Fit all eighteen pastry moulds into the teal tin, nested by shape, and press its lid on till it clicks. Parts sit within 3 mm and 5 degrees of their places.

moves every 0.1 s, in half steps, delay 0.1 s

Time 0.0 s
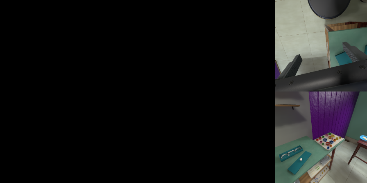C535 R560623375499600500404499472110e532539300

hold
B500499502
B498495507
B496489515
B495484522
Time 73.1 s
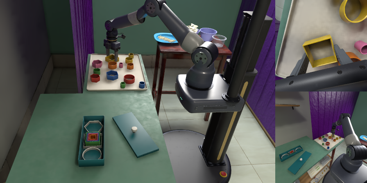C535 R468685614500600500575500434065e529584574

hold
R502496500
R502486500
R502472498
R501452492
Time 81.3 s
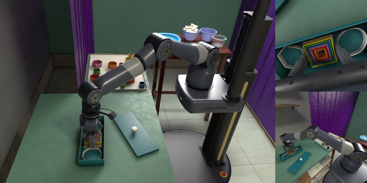C535 R466685427500600500511500401073e528600477

R503454518
R508456544
R512470575
R514482595500500502467
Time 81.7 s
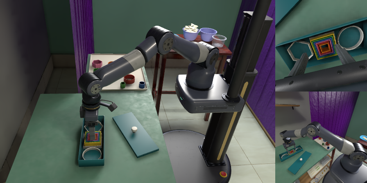C535 R466676432500600500511500401073e530591481

R515490605
R515494607
R515496607500500502500
R515498609
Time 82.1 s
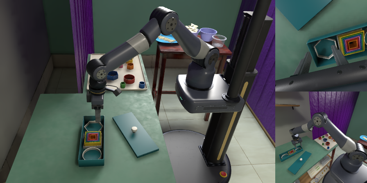C535 R468674453499600500511500401050e533576493

R515498607500500504500
R515498609500500504500
R515496609500500504500
R515498609500500504500
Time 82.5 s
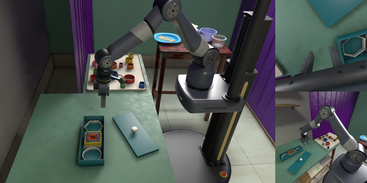C535 R471674477496600499511500401040e536566505

R515498609500500504500
R515498609500500504500
R515498609500500504500
R513498605500500504500
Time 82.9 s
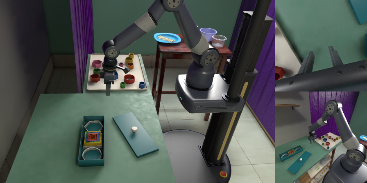C535 R474674501493600499511500401040e539560517

R513498607500500504500
R515498605500502504500
R515498607500502504500
R515498605500500504500
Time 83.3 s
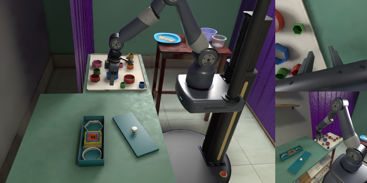C535 R476674525490599498510499401040e542556529

R515500607500500504500
R513498607500500506500
R515498609
R515498605500500504500
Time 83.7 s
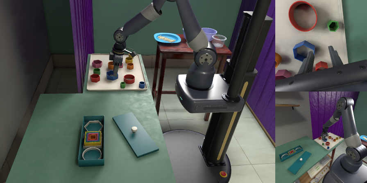C535 R479674548486599498511499401040e544555540

R515500605
R515502605502502502500
R515506607502502502500
R514510597500500502500
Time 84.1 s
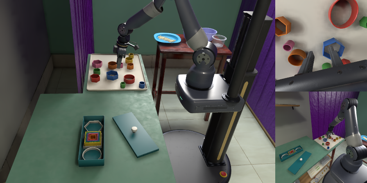C535 R481674572484599498510500401040e546556551

R511512585500500502500
R509514565
R507512540
R504508522
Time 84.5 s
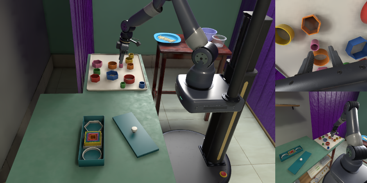C535 R483677591482598497510499401040e545560562

hold
hold
R500498498500500502500
hold
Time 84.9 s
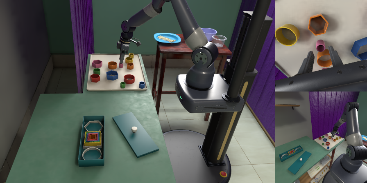C535 R484678594482598498510500401040e545561563

hold
R502508500
R500516502
R500524502
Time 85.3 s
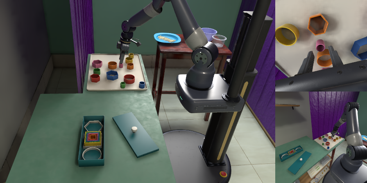C535 R484679594482598498510500401040e545561563

R502526500
R502520500
R502512500
hold
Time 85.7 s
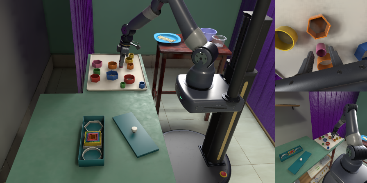C535 R484684594482598498510500401040e542564565

hold
R500498500500502500476
hold
hold
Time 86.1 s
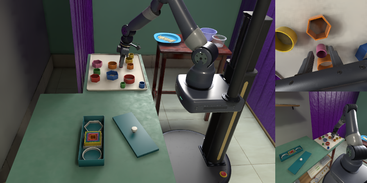C535 R484684594482598498509500400039e542564565

hold
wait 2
R502498500
R502486500
R502472498
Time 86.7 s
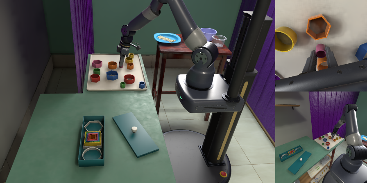C535 R483684594482598498509500400025e542564565

R501452492
R498438480
R496446450
R493462418
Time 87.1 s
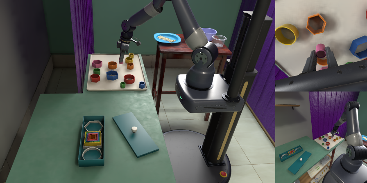C535 R483675592482598498509500400025e546559561

R490476400
R490488397
R489494395
R491498392
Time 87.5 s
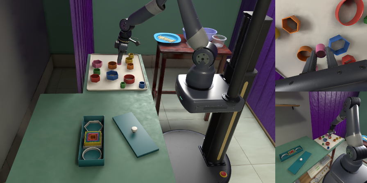C535 R482669572482598498509500400025e549554550

R491498394500498500500
R492498396
R489498395
R489500395
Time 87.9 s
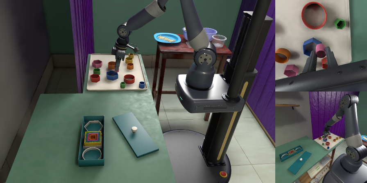C535 R480669549482598499510501400025e549552539

R490500397
R491498394
R492498396
R491498394
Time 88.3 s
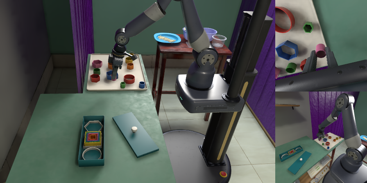C535 R478669525482598499510501400025e548552529

R489500395
R492500398
R490498398498498502500
R490498397
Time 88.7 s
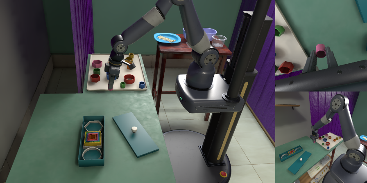C535 R476669501482598499510501400025e546554518

R491500394
R491500394
R489498395
R490498398
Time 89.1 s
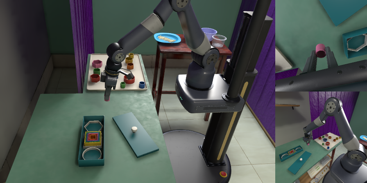C535 R474669478482598499510501401025e544559507

R492500396
R492500398
R490498398
R489498395
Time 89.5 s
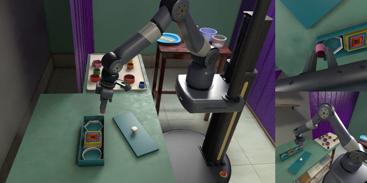C535 R472669455482598499510501401025e541566495

R492500396
R492500396
R490504397
R490510402
